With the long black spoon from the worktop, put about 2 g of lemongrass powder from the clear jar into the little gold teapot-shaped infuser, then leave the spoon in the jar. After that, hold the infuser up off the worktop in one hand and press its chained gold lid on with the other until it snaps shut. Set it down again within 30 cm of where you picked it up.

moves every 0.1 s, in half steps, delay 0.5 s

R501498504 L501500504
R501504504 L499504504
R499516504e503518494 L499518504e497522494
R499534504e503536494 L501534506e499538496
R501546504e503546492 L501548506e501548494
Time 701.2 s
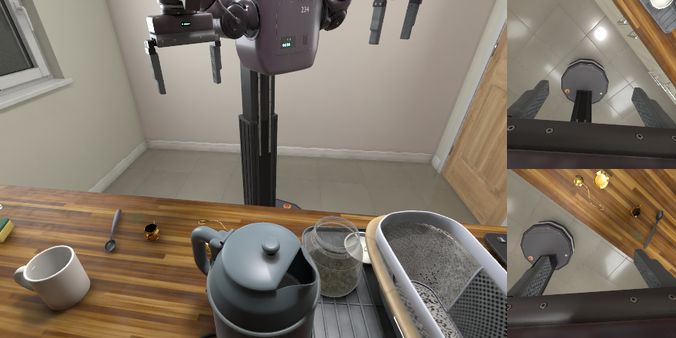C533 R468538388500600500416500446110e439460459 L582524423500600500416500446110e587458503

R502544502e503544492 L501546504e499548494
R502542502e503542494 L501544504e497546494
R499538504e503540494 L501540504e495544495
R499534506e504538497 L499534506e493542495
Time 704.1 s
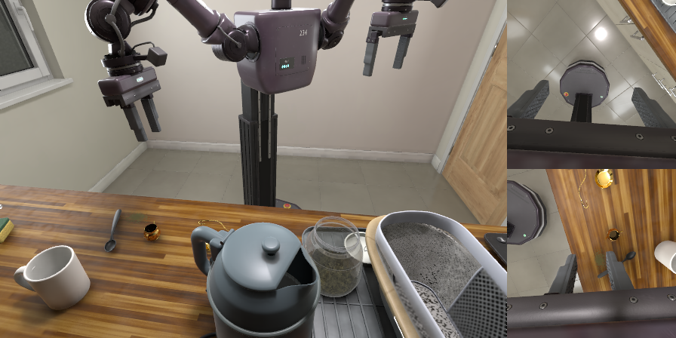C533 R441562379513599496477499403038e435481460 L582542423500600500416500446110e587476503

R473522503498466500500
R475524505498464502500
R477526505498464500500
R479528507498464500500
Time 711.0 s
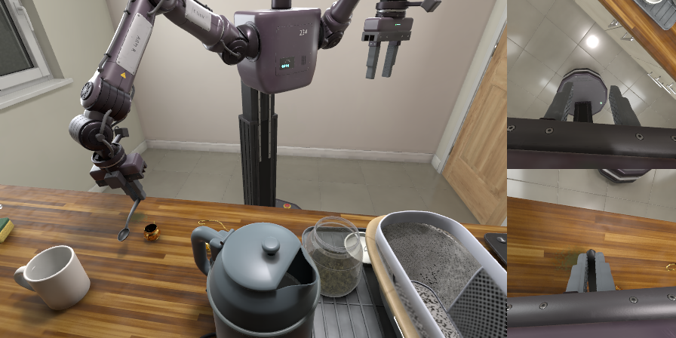C533 R426608387520596520598480501010e441494439 L579546422498599490410494458033e598476506

R566452486515526480500 L490508497490510501500
R565450484515526480500 L490508499492510501500
R563450484515524478500 L490510501492512503500
R563450482515524478500 L490510501490512501500
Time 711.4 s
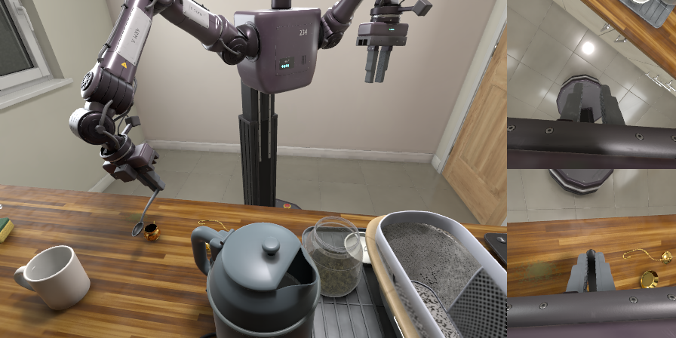C533 R442599385539588525591465479010e438495441 L576548421496599483406491466022e603477507

R561448479515526480500 L492510499490510501500
R557448479515526480500 L490508499492510501500
R557450477515526478500 L490508499492512503500
R555452477513526479500 L490508499492512503500
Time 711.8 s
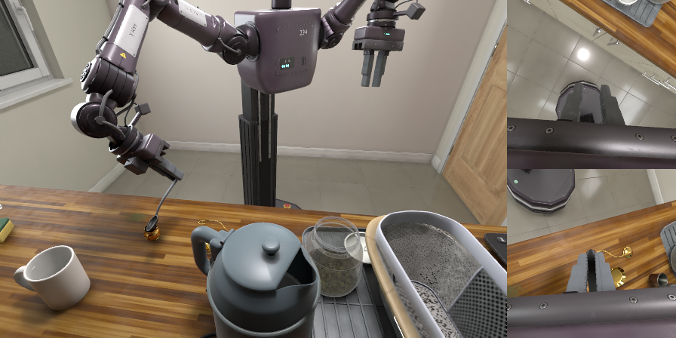C533 R457588381558578525579455457010e433498443 L574550420493597477404488474022e607478508

R556454475512526481500 L490510499490510501500
R558456473513528479500 L490510501490510501500e506504503
R556462473512528481500 L490508501492510501500
R556462473510528483500 L490508499492512501500
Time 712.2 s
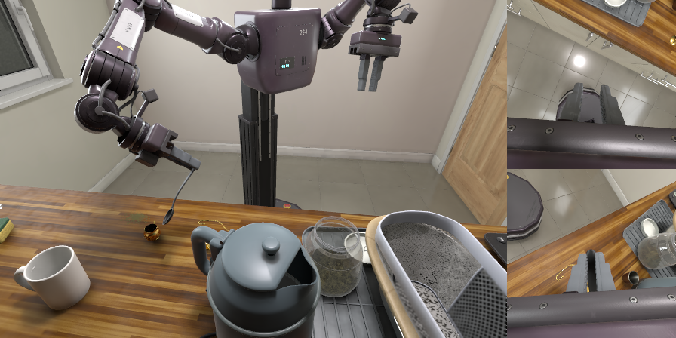C533 R470577375574564521561450438010e428505445 L572553419491595472402485484022e611480509

R556466469510530483500 L490508499492512503500
R561468467510532483500 L492510501490510503500
R563472468510532485500 L490510499490510501500
R564474472510530487500e525612481 L488510498492512501500
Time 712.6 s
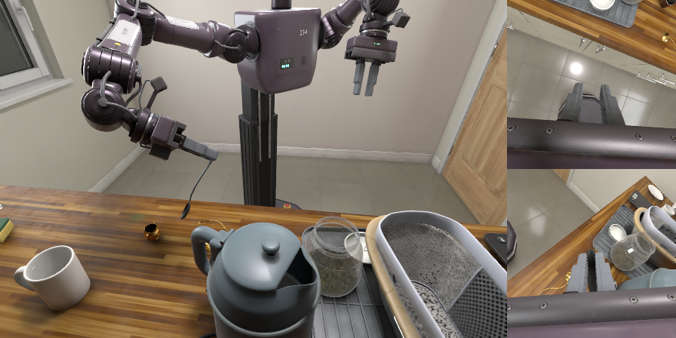C533 R483568369586550510538450422010e422516446 L570555418487593466402484493022e613481511

R558484471509532489500e524590489 L490508499492512501500
R561480467507532489500e525570491 L490508501492510503500
R561482465507534489500 L492508501490510503500
R561480463507534489500 L490508501490512501500
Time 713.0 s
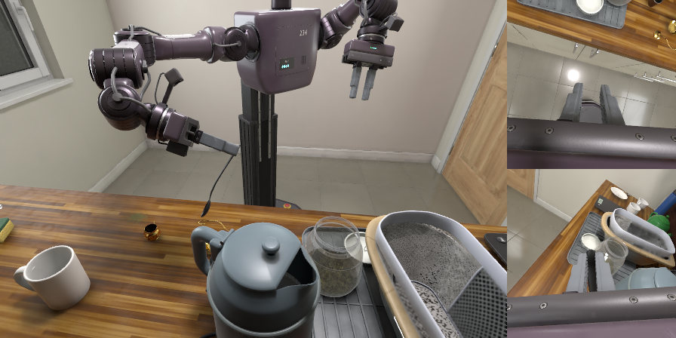C533 R496561360592539493513454412010e422537444 L567558417483590461402482502022e616483511

R559482463507534491500 L490508501492512501500
R555486463507534491500 L490508499492510501500
R553486462507536489500 L490510499490510501500
R553486462507534489500 L490510501490510503500
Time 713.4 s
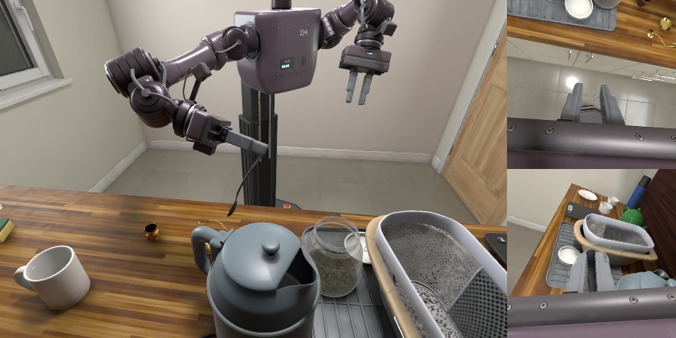C533 R509557352591532474488461409010e427554442 L565560416478588457402481512022e619485511

R551488464507534491500 L490508501492512503500
R549490466507534491500 L490508501492512501500
R545492465508534487500 L488508500492510501500
R540492467508532485500 L488508498492510501500
